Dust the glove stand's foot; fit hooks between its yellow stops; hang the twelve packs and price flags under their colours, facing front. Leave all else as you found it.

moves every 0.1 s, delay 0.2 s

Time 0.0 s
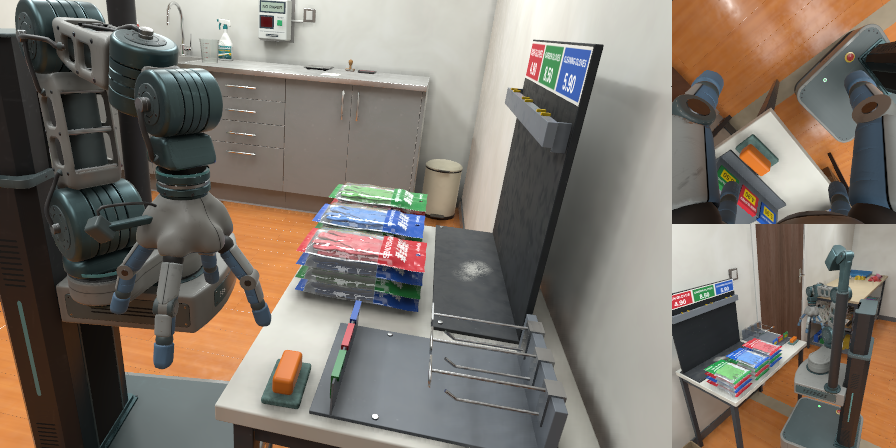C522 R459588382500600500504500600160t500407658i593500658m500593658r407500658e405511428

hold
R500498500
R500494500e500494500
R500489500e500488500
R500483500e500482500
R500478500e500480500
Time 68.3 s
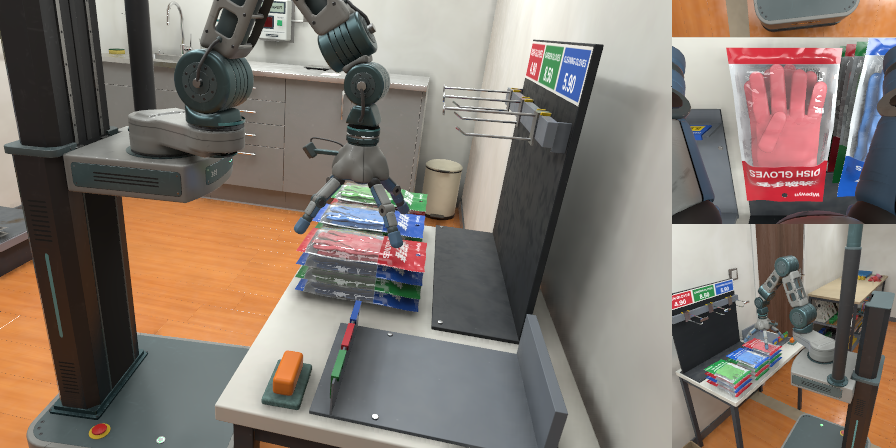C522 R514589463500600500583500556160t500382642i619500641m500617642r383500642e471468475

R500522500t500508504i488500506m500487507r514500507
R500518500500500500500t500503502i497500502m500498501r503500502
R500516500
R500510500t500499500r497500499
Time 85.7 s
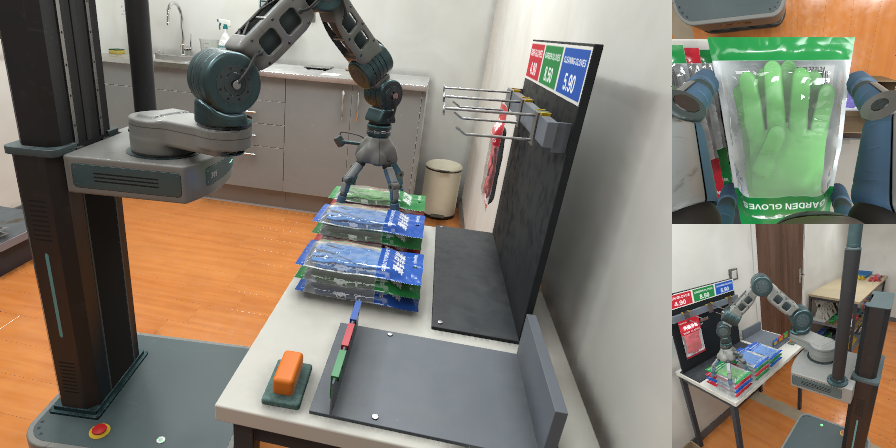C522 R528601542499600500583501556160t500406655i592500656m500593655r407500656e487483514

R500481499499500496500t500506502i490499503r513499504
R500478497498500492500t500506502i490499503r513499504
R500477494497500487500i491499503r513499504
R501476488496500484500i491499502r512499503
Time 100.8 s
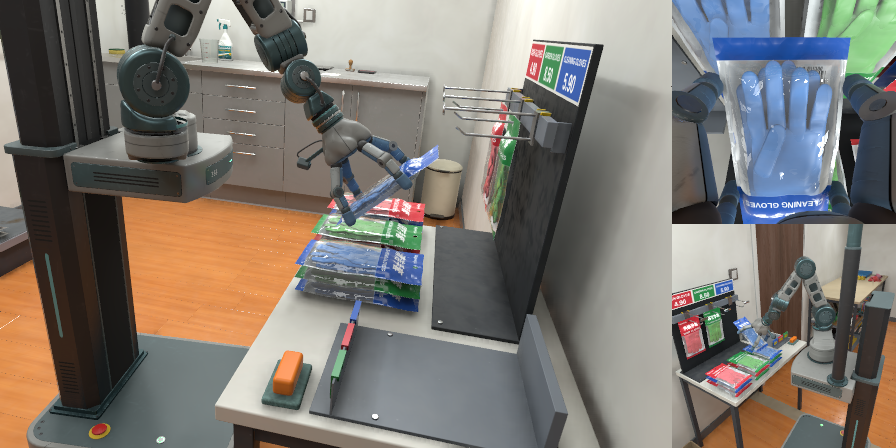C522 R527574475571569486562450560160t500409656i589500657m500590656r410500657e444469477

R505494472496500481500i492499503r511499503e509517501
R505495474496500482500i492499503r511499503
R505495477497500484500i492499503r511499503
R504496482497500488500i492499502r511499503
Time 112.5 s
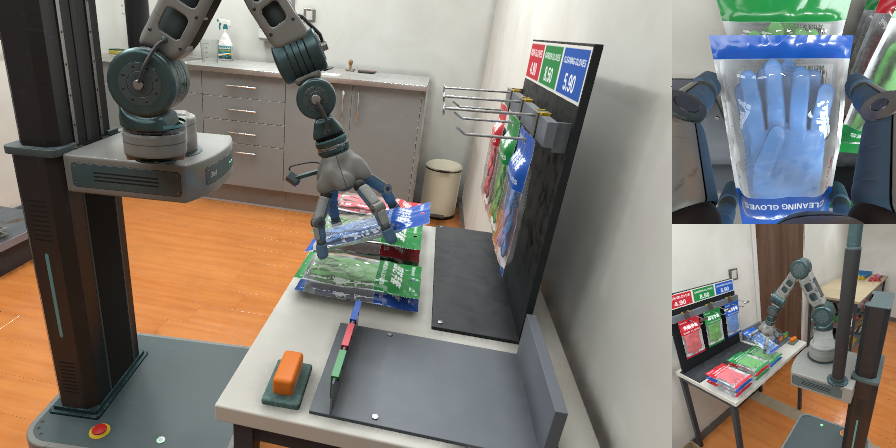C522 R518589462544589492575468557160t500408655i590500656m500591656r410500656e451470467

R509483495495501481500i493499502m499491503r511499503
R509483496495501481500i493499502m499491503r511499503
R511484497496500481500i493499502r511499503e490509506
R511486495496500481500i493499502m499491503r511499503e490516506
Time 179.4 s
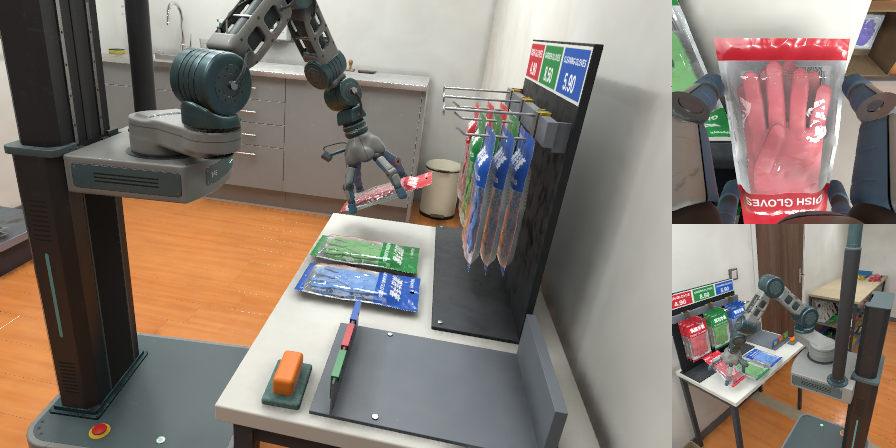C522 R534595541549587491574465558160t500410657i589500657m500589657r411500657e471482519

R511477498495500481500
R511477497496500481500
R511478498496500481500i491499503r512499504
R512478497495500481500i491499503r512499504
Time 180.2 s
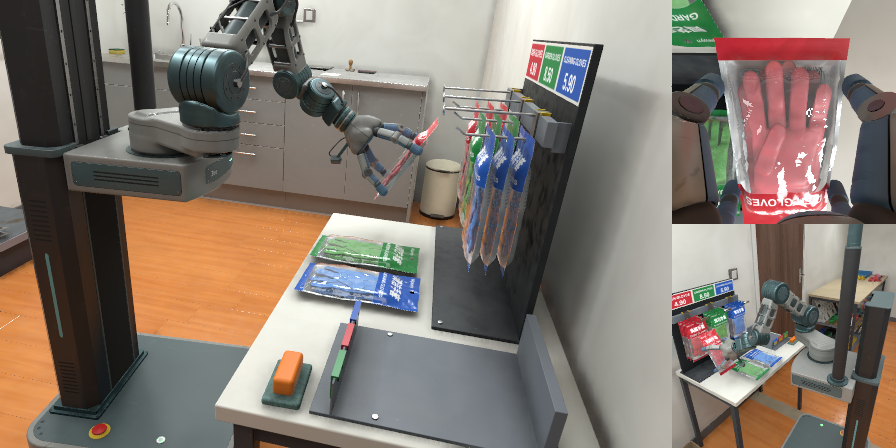C522 R545575539586548483547438563160t500410657i589500657m500589657r411500657e462488529

R506488499497500490500t500506502i491499502r512499503
R504494499i491499502r512499503
Ri491499503r512499503
R500500499i491499503r512499503
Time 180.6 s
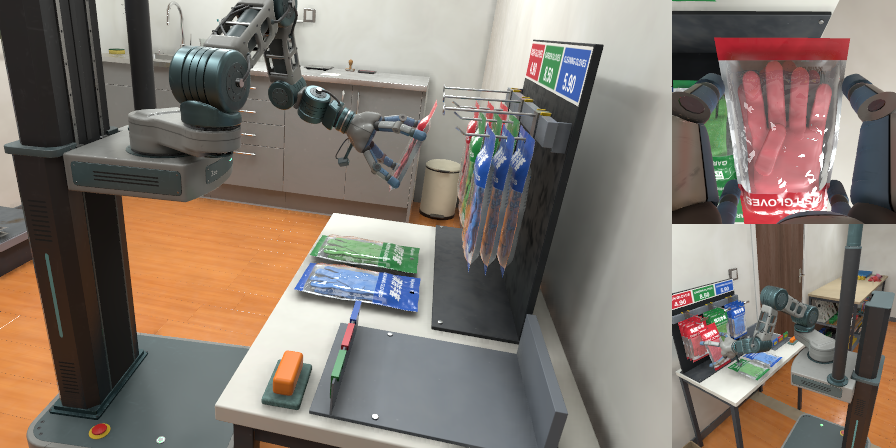C522 R548569539592535482537434565160t500410657i589500657m500589657r411500657e462492533

Rt500507502i491499503r512499503
Ri491499502r512499503
Ri491499502r512499503
R501498499i491499502r512499503
R506491497i491499503r512499503
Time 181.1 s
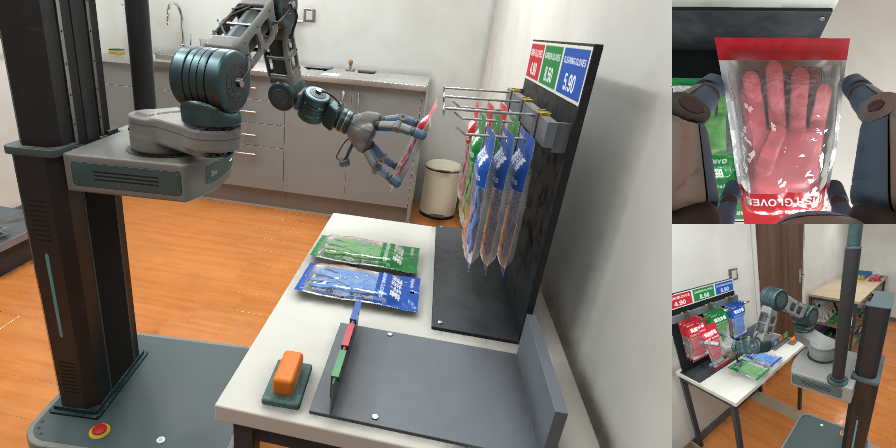C522 R548569539592534482538434565159t500411657i589500657m500589657r411500657e462492533

R512485495501500500500i491499503r511499503
R516487494i491499503r511499503
R516493495i491499503r511499503
R515498497i491499503r511499503
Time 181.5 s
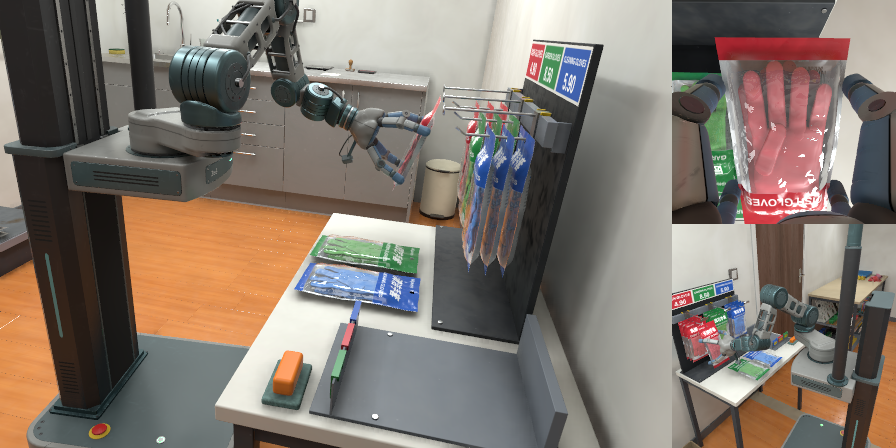C522 R551565537592535482538434565159t500411657i589500657m500589657r411500657e464489529

R514500498i491499503r511499503
R513502497i491499502r511499503
R512504497i491499502r511499503
R512506497499500498500i491499502r511499503
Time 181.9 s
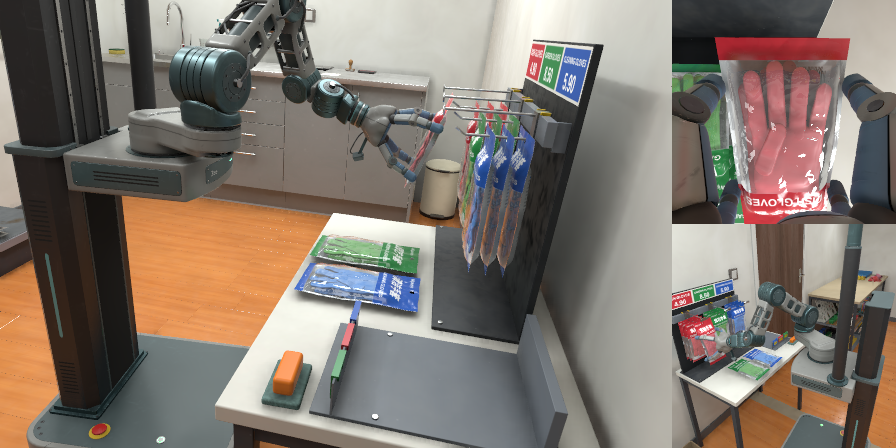C522 R557565536592535482538434565159t500411657i589500657m500589657r411500657e468489528

R515507496499500495500i491499503r511499503
R519507496498500491500i491499503r511499503
R520507495497500487500i491499503r511499503
R521506496496500484500i491499503r511499503
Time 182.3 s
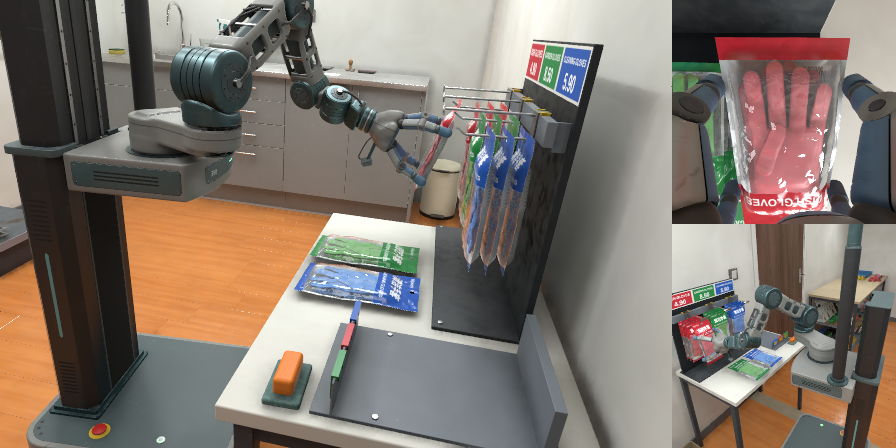C522 R563567535594530482534432565159t500411657i589500657m500589657r411500657e473496531

R519505496497500484500i491499502r511499503
R512503497498499490500i491499502r511499503
R503501499499499496500i491499502r511499503
Ri491499503r511499503
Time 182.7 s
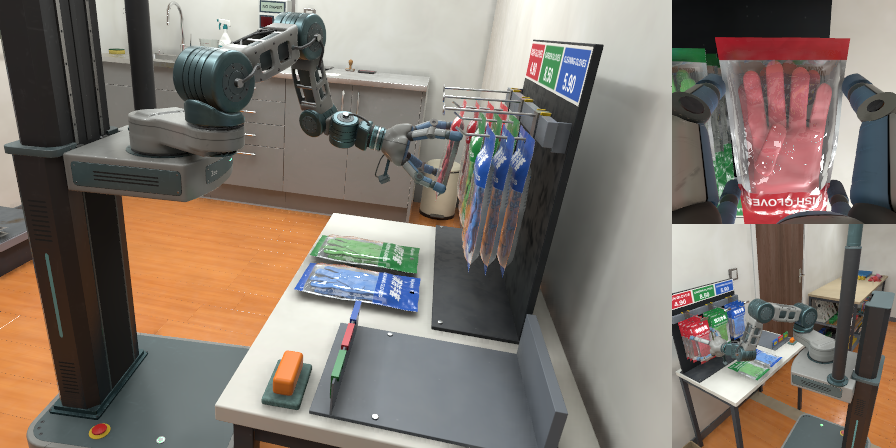C522 R572569533598509480520429568159t500411657i589500657m500589657r411500657e480512536

Ri491499503r511499503
Rt500507502i491499503r511499503
Rt500503501i495499501m500495501r505499501
Rt500499500i500500499m500499500r501500500
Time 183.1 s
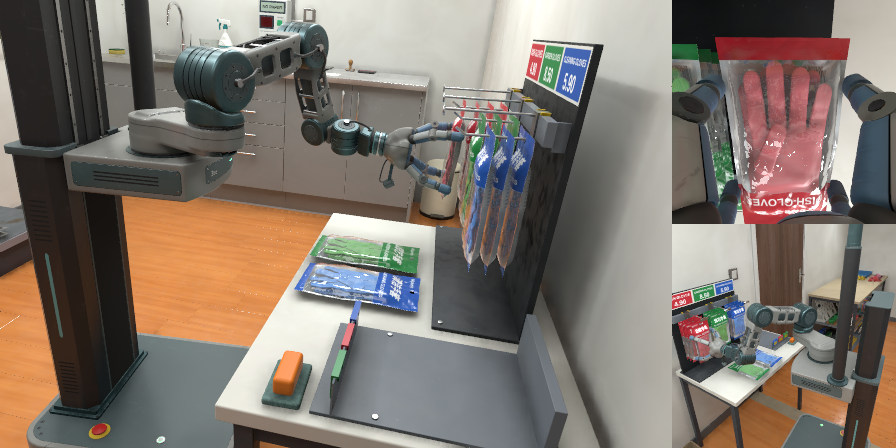C522 R572569533598507481519429568159t500411657i589500657m500589657r411500657e480512536

R499500500t500498500i502500500m500502500r498500500
R498500500t500496500i504500500m500504500r496500500
R497500500t500491497i510500497m500509497r491500497
R495500501t500478487i522500487m500522487r478500487
R492500502t500481488i519500488
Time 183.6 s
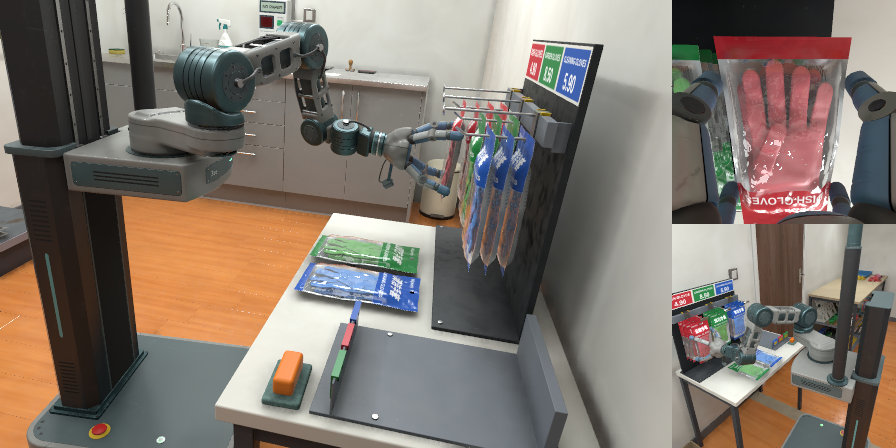C522 R571569533598507481519429568160t500405656i595500656m500595656r406500656e479512536

R487500503t500490492i511500492m500512492r488500492
R482500504500500502500t500499499m500503498
R478500504501500505500m500499500
R476501501502501510500r501500500
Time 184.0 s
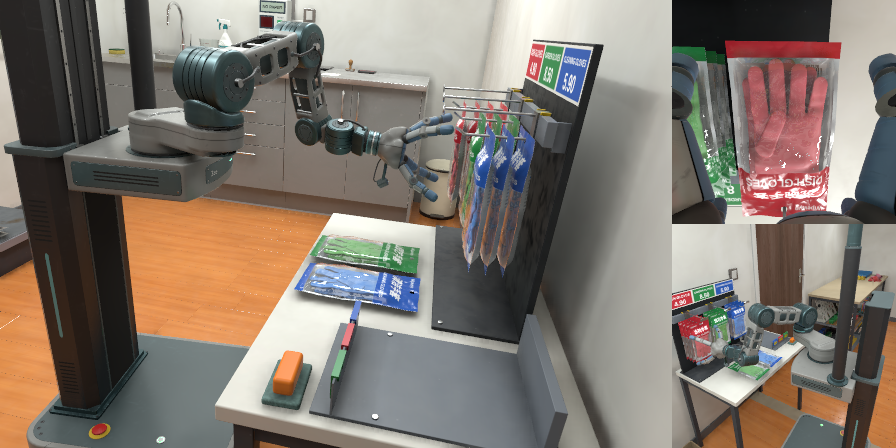C522 R566569534598509481519430568160t500388645i612500645m500613645r388500645e476511537

R474504497503501514500
R472507494504500517500i500500501e480461480
R472509490505500519500
R473511486505500520500
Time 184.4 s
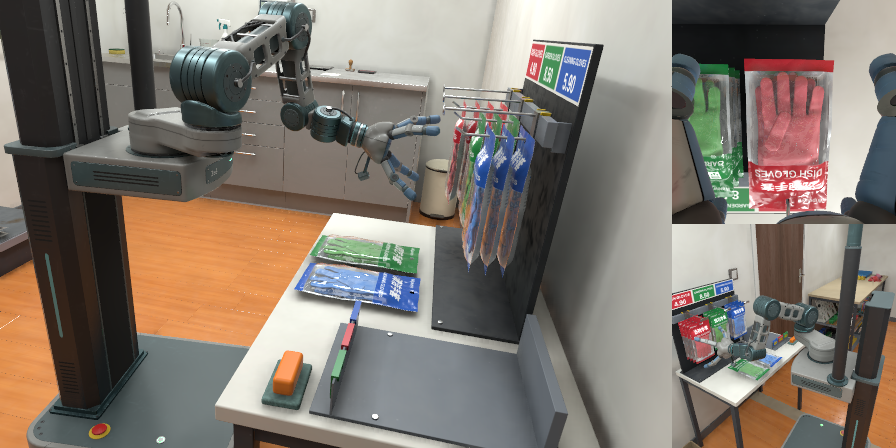C522 R555571533595526482532432566160t500389646i612500645m500611645r389500645e468499533

R474512484504500520500i499500500
R475513483504500520500
R477514482504500520500
R479515481504501520500
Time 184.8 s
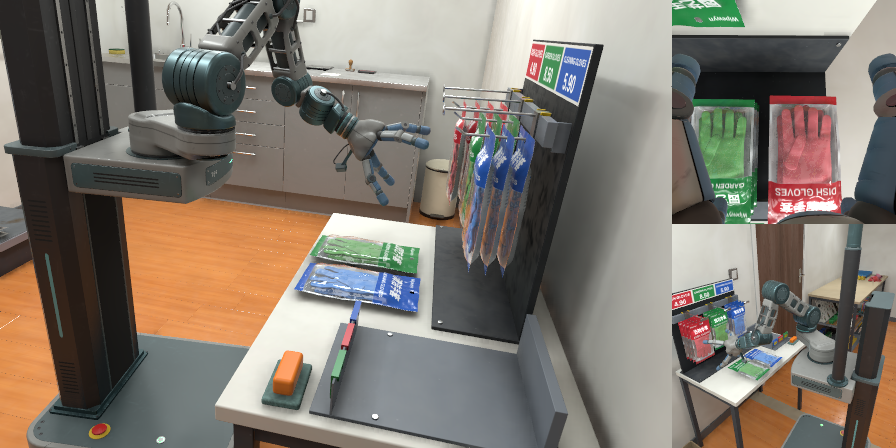C522 R544577527584552484549440563160t500389646i611500646m500611645r389500645e463484521

R480516481505500520500
R480516481505500519500
R481516480505500519500
R482518480504500520500
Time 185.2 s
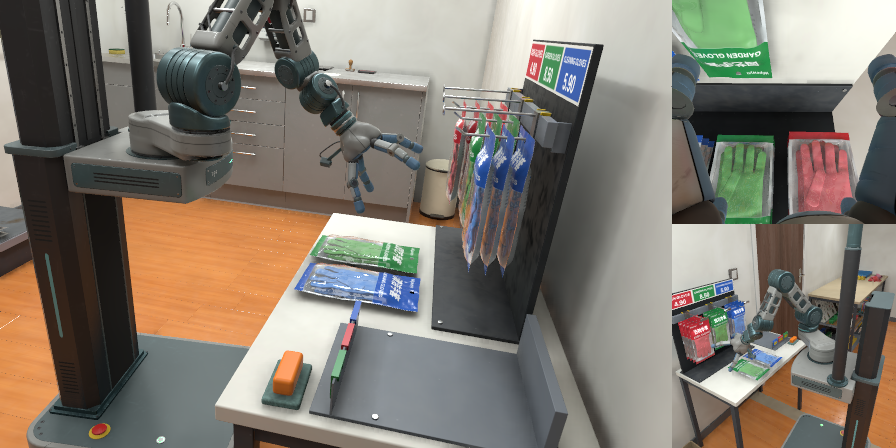C522 R535584519566574487565452560160t500389646i611500645m500611645r389500645e463476508

R484519480504500520500
R484520481505500519500
R485521482505500519500
R485522482505500520500
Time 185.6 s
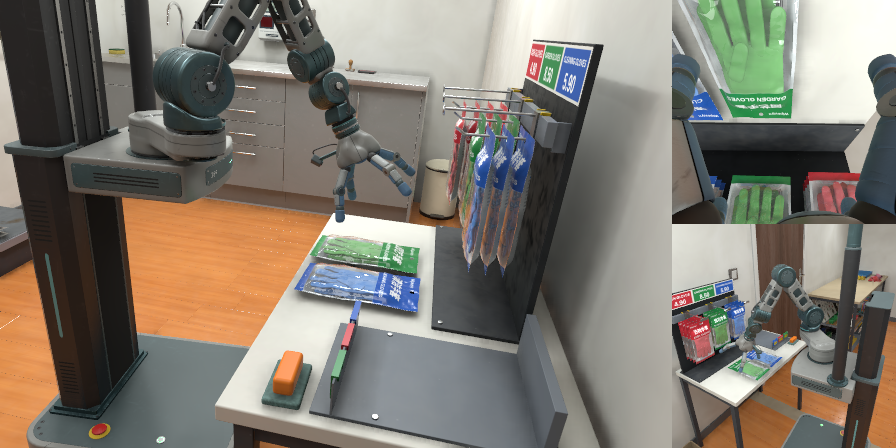C522 R527592511544590491576469558160t500389646i611500645m500611645r389500645e465474497

R487524483505500520500
R489525485504500518500
R492525489504500516500
R495522493503500514500
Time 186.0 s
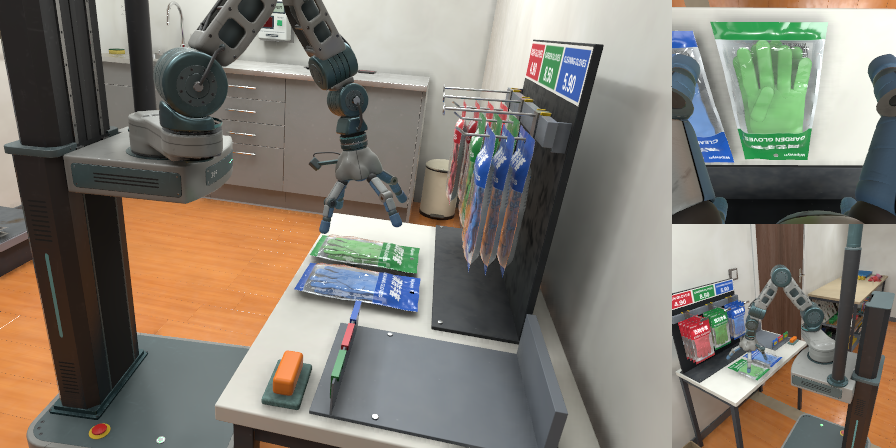C522 R521603504517598497582488556160t500389646i611500645m500611645r389500645e474478491

R497518496503500511500
R499512498502500507500
R499506499501500503500
R500501500
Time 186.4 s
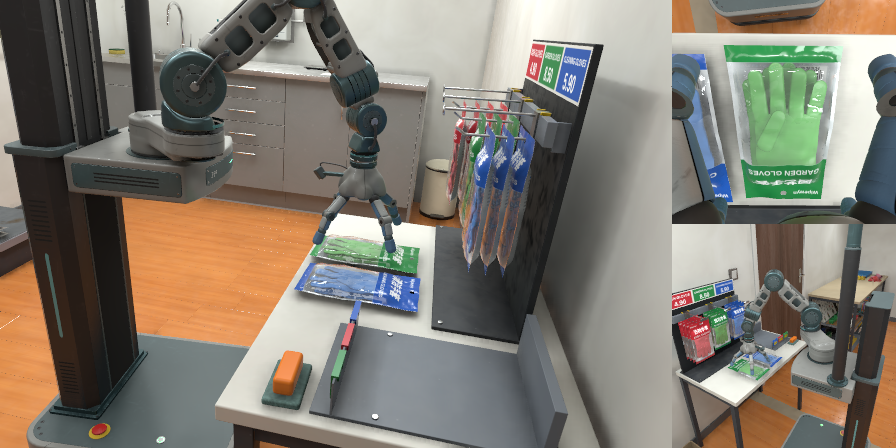C522 R519610502501600500583499556160t500389646i611500645m500611645r389500645e482484489

hold
hold
R501510500
R501519501500501501500
R501522501
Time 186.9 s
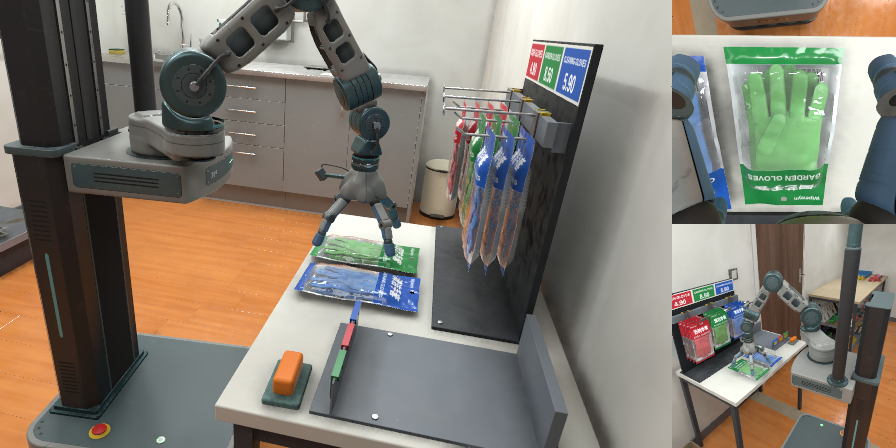C522 R519611502501600500583499556160t500389646i611500645m500611645r389500645e484485490

R500519500e509515502
R500516500e506513501
R500514500e505512501
R500509500
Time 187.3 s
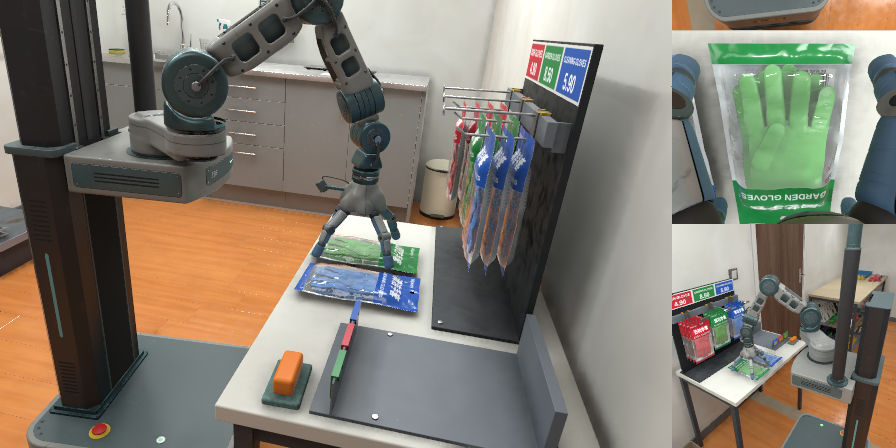C522 R519619502499600500583500556160t500389646i611500645m500611645r389500645e488491491

hold
hold
hold
hold
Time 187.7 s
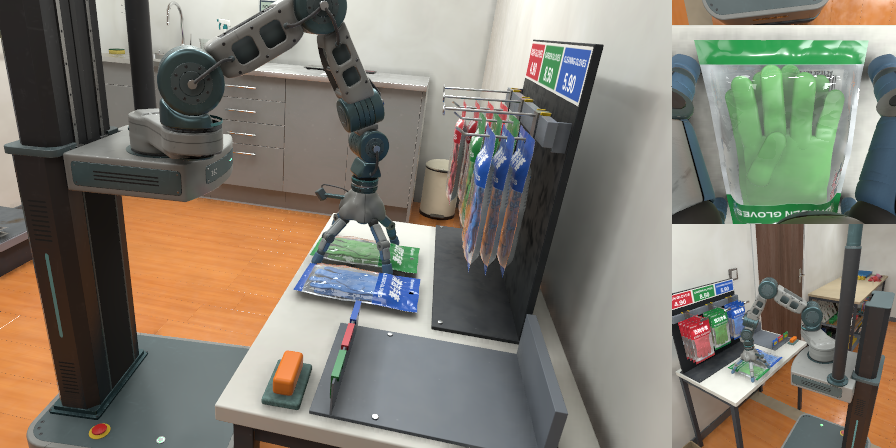C522 R519623502500600500583500556160t500389646i611500645m500611645r389500645e489493491

R500499500t500513509i488500509m500488509r512500509
R500497500
R500496500t500513509i488500508m500489508
R500497500t500503501i496500502m500496501r503500501
R500498500t500508503i487500505m500488505r511500504
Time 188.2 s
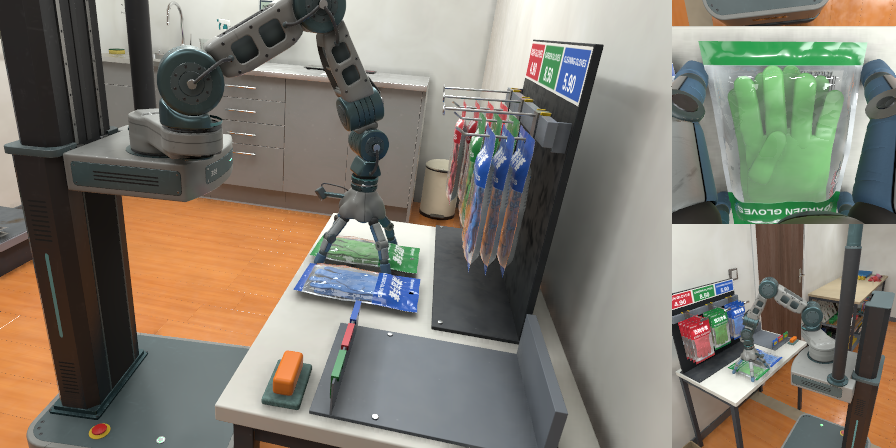C522 R519621502500600500583500556160t500397653i605500651m500605651r396500651e488492491

R500498500t500514504i478500508m500479507r520500507
R500499500t500515505i476500508m500478508r521500508
Rr519500507
Rm500482506r518500506
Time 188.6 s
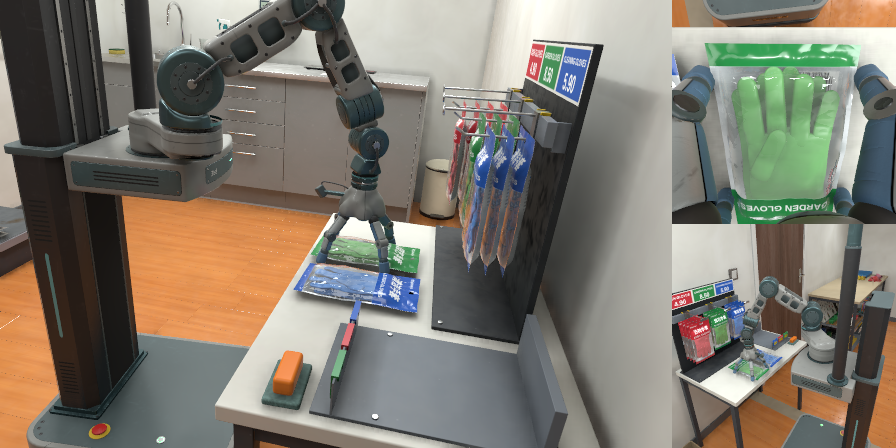C522 R519621502500600500583500556160t500403654i599500654m500598654r402500653e488491491

hold
Rt500509503
R500500500
R500494500
R499487500499499499500t500507503
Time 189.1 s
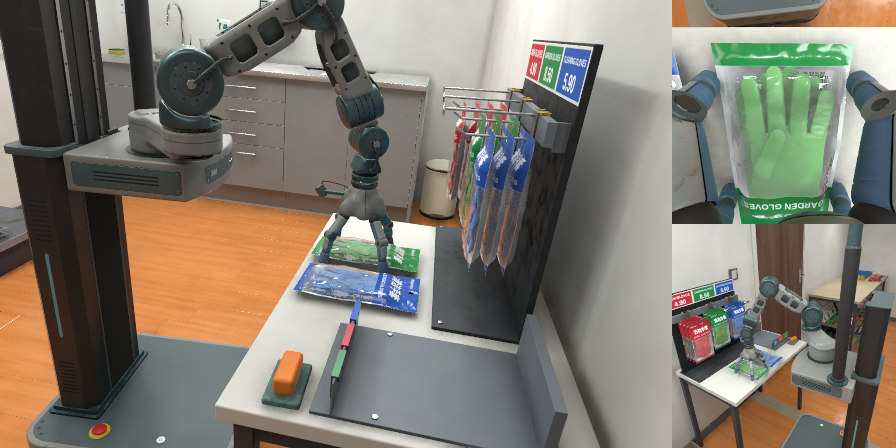C522 R520620502500600500583500555160t500407656i592500656m500592656r407500655e488491491

R499482500499499496500
R500479500498500492500
R502477500497500487500t500507502
R503475499496500484500i489499503
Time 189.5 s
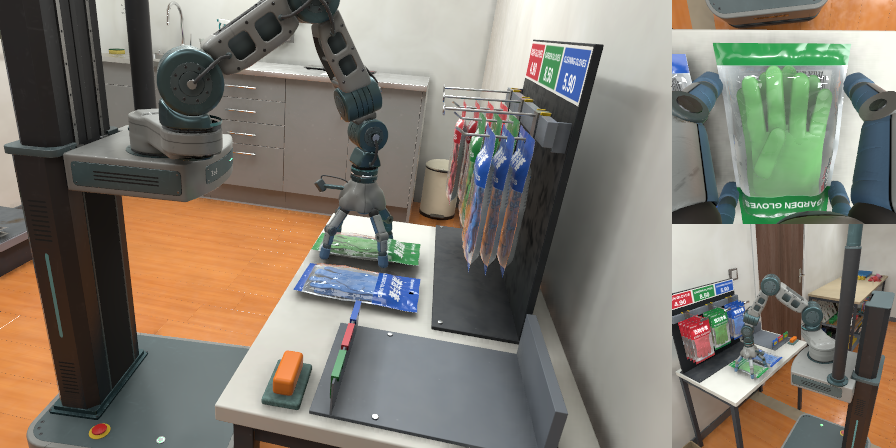C522 R519615502504600499583497556160t500409656i590500657m500590657r409500656e483486490

R504474499496500482500i489499503r511499503
R506474498496500482500i489499503r511499503
R508474498495500482500i489499503r511499503
R509474498495500481500i490499503r511499503
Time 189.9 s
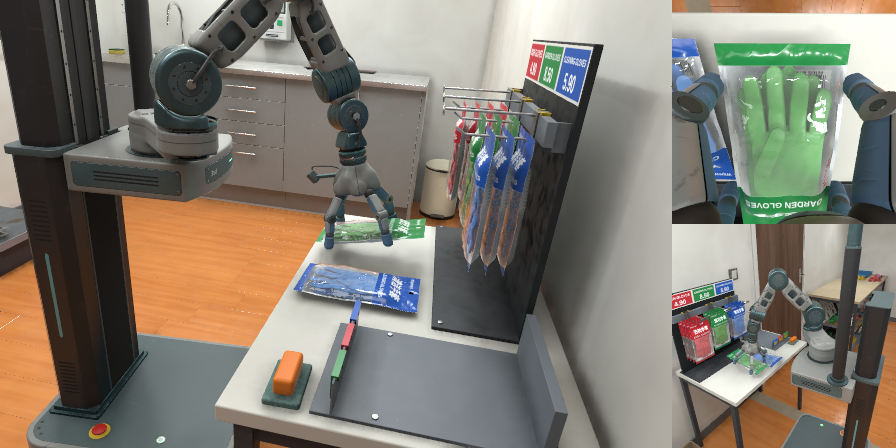C522 R522604501527596495580480556160t500410657i590500657m500590657r410500656e471477492

R510475499495500481500i490499503r510499503
R510476498496501481500i490499503r510499503
R511477497496501481500i490499503r510499503
R511476497495500481500t500506502i490499503r510499503
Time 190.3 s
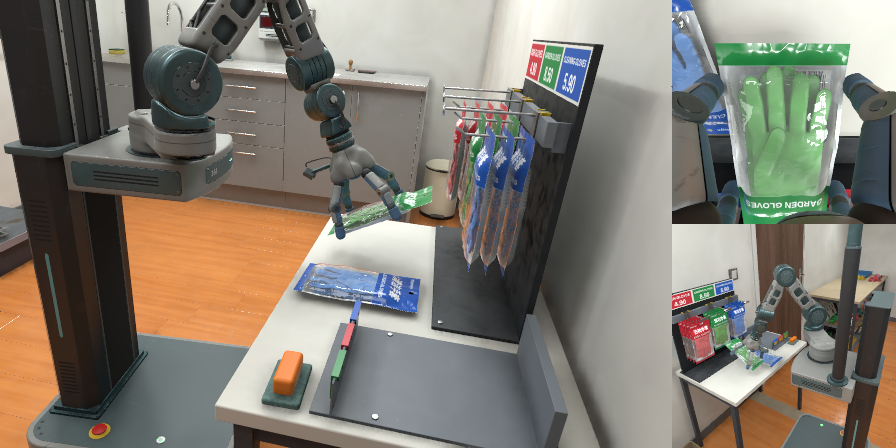C522 R526593500552585490572463558160t500410657i590500657m500590657r410500656e463474495

R512477497495500481500i490499503r510499503
R512477498495500481500i490499503r510499503e492510516
R512478497495500481500i490499503r510499503
R512478497495500481500i490499503r510499503
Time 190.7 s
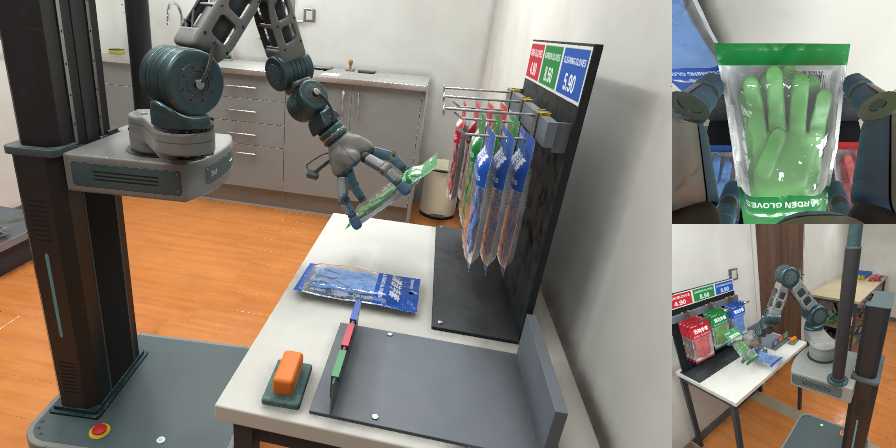C522 R532583499573567486560447560160t500410657i590500657m500590657r410500656e459476501

R512479498496500483500i490499503m499491503r510499503
R511482498496500485500i490499503r510499503
R509485497497500487500i490499503r510499503
R507489498498500490500t500507502i490499503r510499503
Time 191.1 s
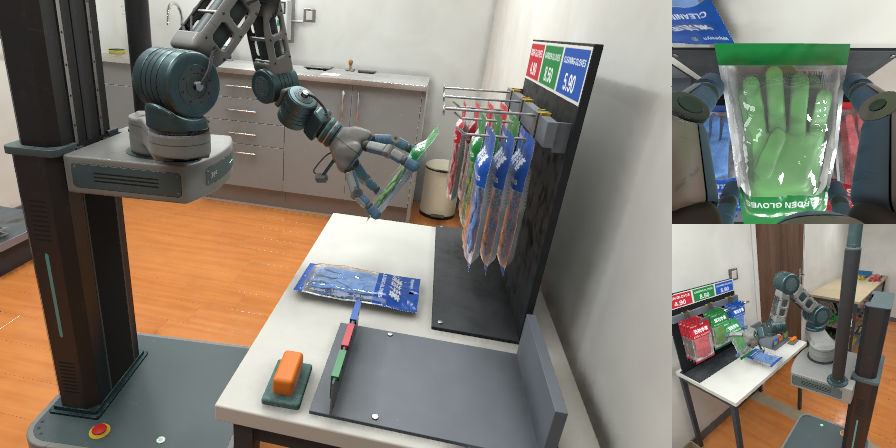C522 R537574498587546483545437563160t500410657i590500657m500590657r410500656e458483508

R503494499499500494500i490499503r510499503
R501498500i490499503r510499503
Ri490499503r510499503
Ri490498503r510498503
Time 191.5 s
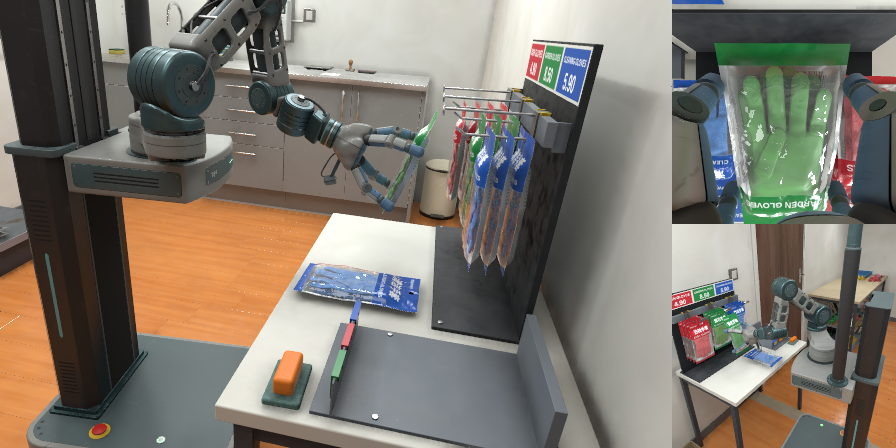C522 R540569498592535482538434565160t500410657i590500657m500590657r410500656e459487510

Ri490498503r510498503
R503497498i490498503r510498503
R508492497i490498503m499491502r510498503
R513490496i490498503m499491502r510498503
R515493496i490498503m499491502r510498503
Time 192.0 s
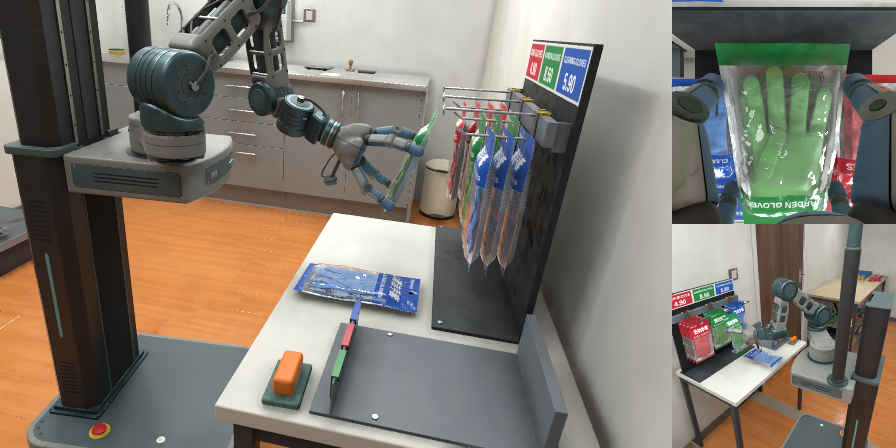C522 R541569497592535482538434565160t500410657i590500657m500590657r410500657e460486509

R515497496i490498503m499491503r510498503
R515498497i490498503m499491503r510498503
R514500497i490498503m499491503r510498503
R512503496i490498503m499491503r510498503
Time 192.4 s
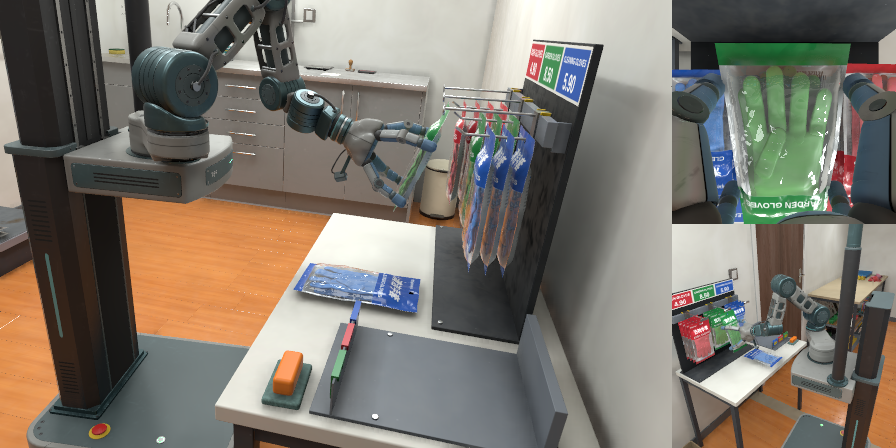C522 R547566496592535482538434565160t500410657i590500657m500590657r410500657e463484506

R511506497500500499500i490498503r510498503
R513507497499500497500i490498503r510498503
R517508496498500493500i490498503r510498503
R520508495497500488500i490498503r510498503
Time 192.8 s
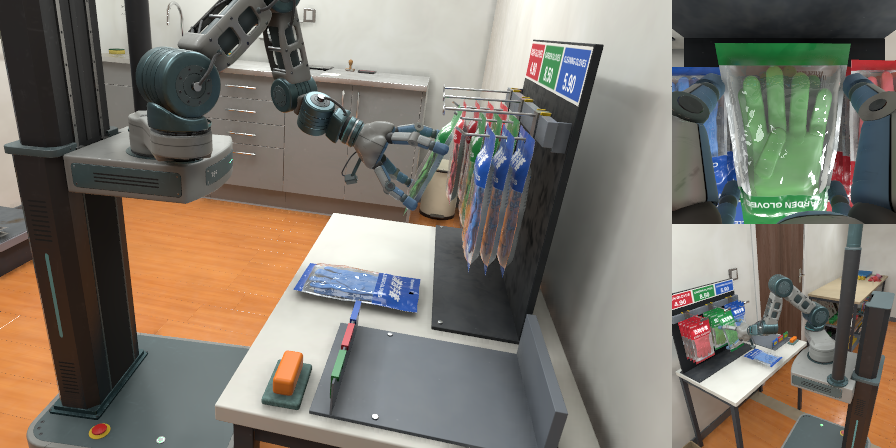C522 R552568495592534482537433565160t500410657i590500657m500590657r410500657e468487506

R521507495497500485500i490498503r510498503e515550508
R521506496496500483500i490498503r510498503
R516504496497500486500t500507503i490498503r509498503e506544498
Ri490498503r509498503e501523497
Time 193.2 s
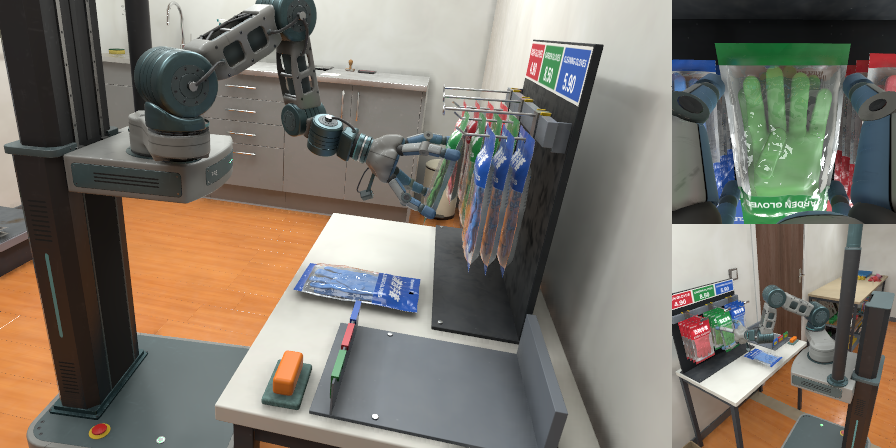C522 R561570493597517481525430567160t500411657i590500657m500590657r410500657e475505509

Ri490498503r509498503
Ri490498503r510498503
Ri490498503r509498503
Rt500505501i492499502m500494502r507499502
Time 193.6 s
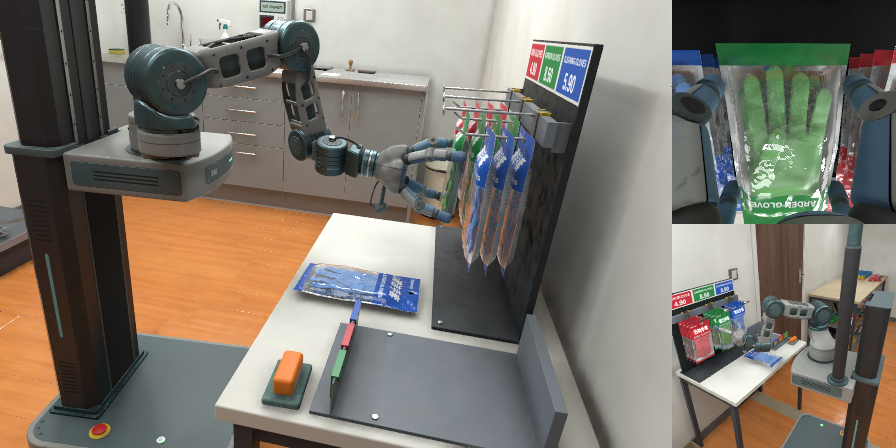C522 R564571493598507480519430568160t500411658i590500657m500590657r410500657e475511509

Rt500502501i498500501m500498501r502500501
R499500500t500499500i501500500m500501500r499500500e496501498
R498500500t500497500i503500500m500503500r497500500e494501497
R497499500t500495499i504500500m500505500r495500500e493501497
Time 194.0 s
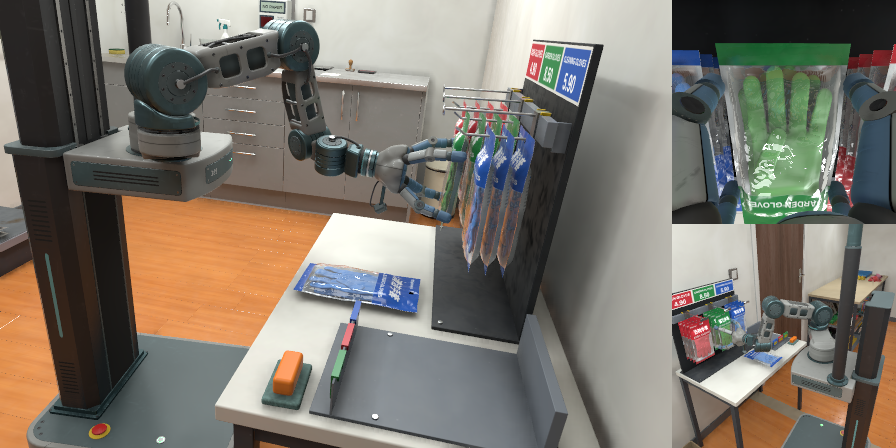C522 R564571493598507480519429568160t500409657i591500656m500591656r409500657e475511508

R497499501t500484491i516500492m500516492r484500492e493501498
R495500501t500476484i523500485m500522486r477500485e493500499
R489500502t500484489i516500489m500515489r484500488e488501500
R484500503500500501500t500495496i507500495m500506495r493500495e484499501
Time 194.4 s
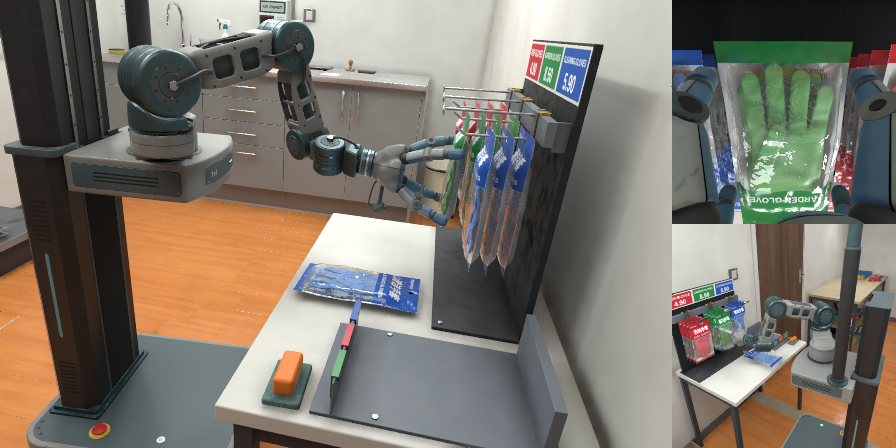C522 R562571493598507480519429568160t500393649i606500650m500606650r394500650e472511507

R480500504501500504500t500502501i499500500e484490503
R478501503502500508500t500502501i499500501r501500501
R477503500503500512500
R474505496503500516500
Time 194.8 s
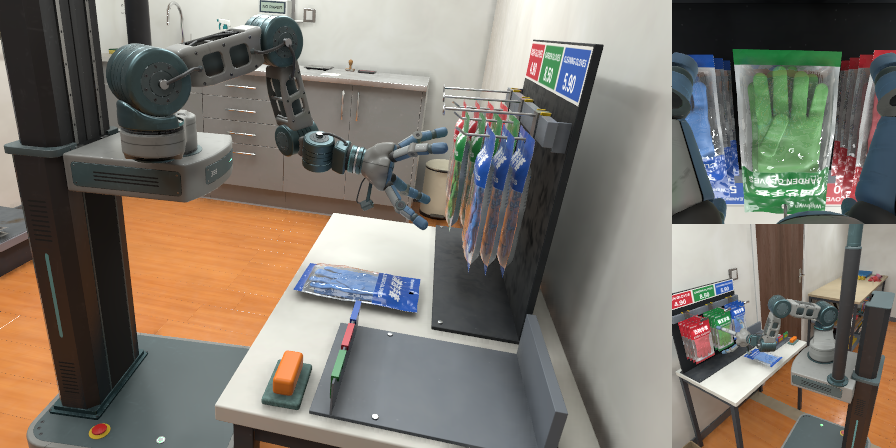C522 R554571494597513481523430568160t500388645i612500645m500612645r387500645e466507508

R473507492504500518500
R473509490504500519500
R475511486504500520500
R476512484504500520500
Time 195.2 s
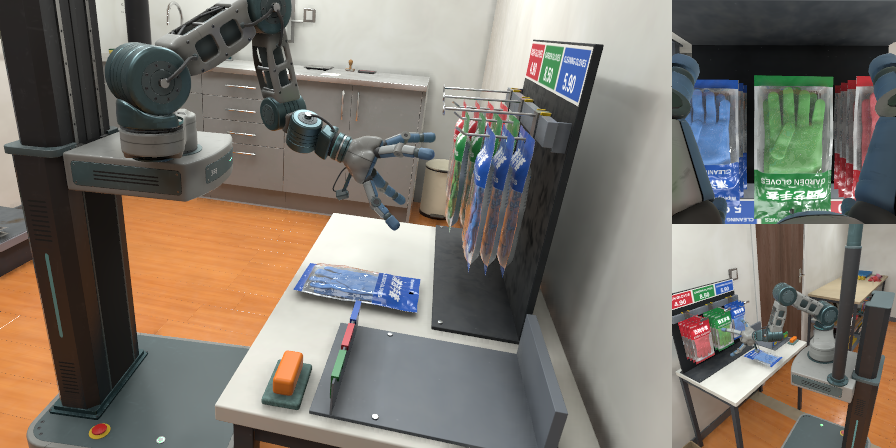C522 R543574491591536482539434565160t500388645i612500645m500612645r388500645e460490503

R477513483505501520500
R478514483505501520500
R480514483505500520500e489479464
R481515482505500519500e487486465
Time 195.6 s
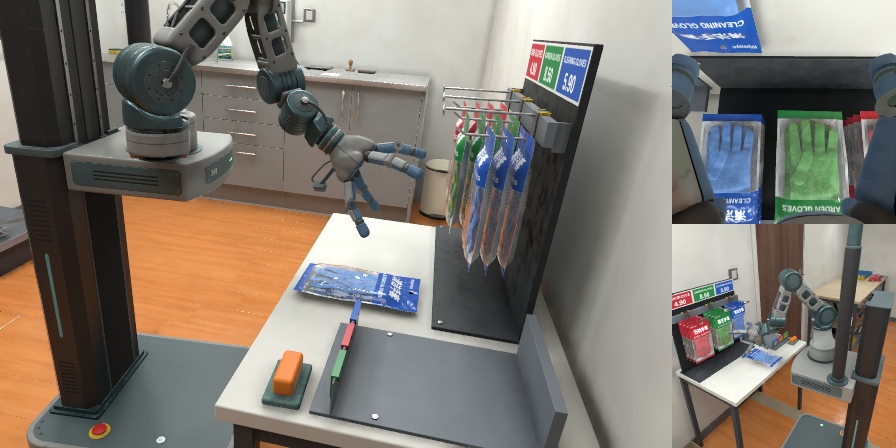C522 R533581484578561484556444561160t500388645i612500645m500612645r388500645e457477491

R482515482505500519500e488490468
R483516482505500520500
R485518482505499520500
R486518482505499519500
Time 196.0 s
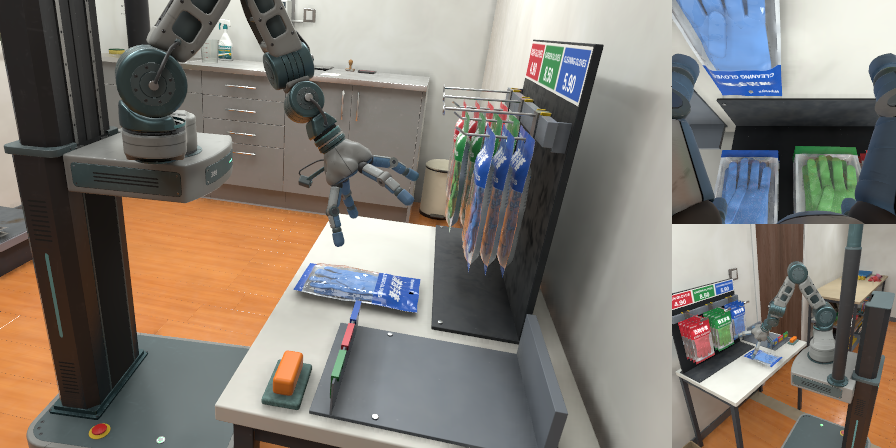C522 R525588477558581488570459558160t500388645i612500645m500612645r388500645e454472478

R486519482505500519500
R486521483504500519500
R487524484504500519500
R489525485504500519500
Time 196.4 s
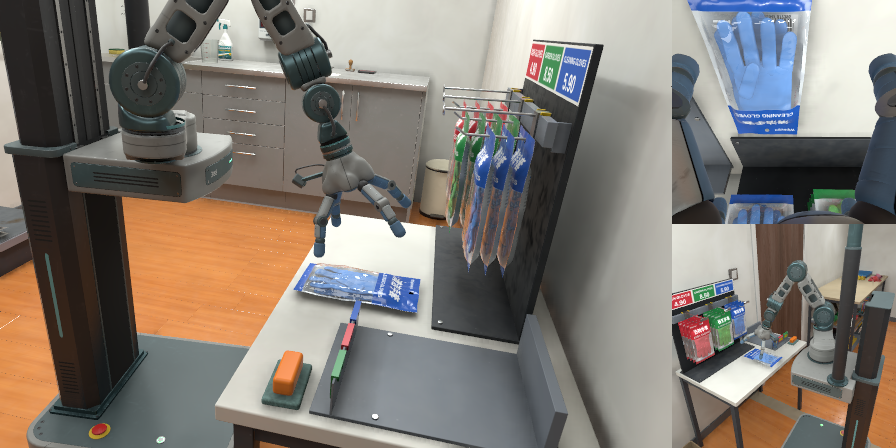C522 R519596469534594493579476557160t500388645i612500645m500612645r388500645e459474471

R491524488504500517500
R494522491504500515500
R497519494503501512500
R499515497502501510500
